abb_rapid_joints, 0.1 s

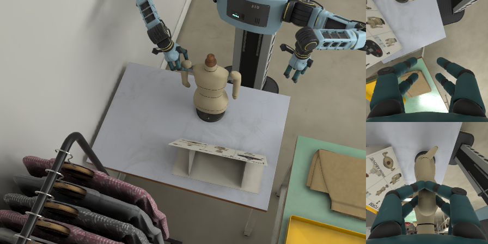R joints 114 56 -103 102 -56 82 33, 449 -172 1089, -10 38 -92, -98 -19 3, 0, tips 18 -9 125, 19 2 123, -19 18 129, -19 -19 129. L joints 126 75 -94 120 -65 112 -145, 353 299 1161, 0 0 -100, -97 26 0, 36, tips 19 26 131, 19 -26 131, -19 -26 131, -19 26 131. Torso joints 712. Base. Camera 1338 342 2531, -39 -24 -89, -42 90 -6
T_ROB_R: MoveAbsJ [113.5,56.5,-103.1,101.8,-55.8,82.3,33.0], vmax, fine, tool0;
T_ROB_R: g_MoveTo 0.0;
T_ROB_R: Set_thumb [18.4,-9.2,125.3];
T_ROB_R: Set_index [18.6,2.2,122.5];
T_ROB_R: Set_middle [-18.6,18.4,129.4];
T_ROB_R: Set_ring [-18.6,-19.1,129.4];
T_ROB_L: MoveAbsJ [126.5,74.7,-93.8,119.8,-65.1,112.0,-145.3], vmax, fine, tool0;
T_ROB_L: g_MoveTo 36.4;
T_ROB_L: Set_thumb [18.5,26.2,131.1];
T_ROB_L: Set_index [18.6,-26.4,131.0];
T_ROB_L: Set_middle [-18.6,-26.1,130.9];
T_ROB_L: Set_ring [-18.6,25.9,130.8];
Set_torso [712.3];
Set_base [0.0,0.0,0.0];

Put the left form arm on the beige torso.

T_ROB_R: MoveAbsJ [112.9,56.8,-103.4,102.3,-56.3,81.6,32.9], vmax, fine, tool0;
T_ROB_R: g_MoveTo 16.1;
T_ROB_R: Set_thumb [18.4,-21.2,129.3];
T_ROB_R: Set_index [18.6,18.2,128.5];
T_ROB_R: Set_middle [-18.6,13.4,128.4];
T_ROB_R: Set_ring [-18.6,-14.1,128.4];
T_ROB_L: g_MoveTo 36.1;
T_ROB_L: Set_thumb [18.8,26.6,131.3];
T_ROB_L: Set_index [18.6,-26.9,130.5];
T_ROB_L: Set_middle [-18.6,-26.4,131.0];
T_ROB_L: Set_ring [-18.6,25.7,130.8];
Set_base [0.1,-0.1,0.0];
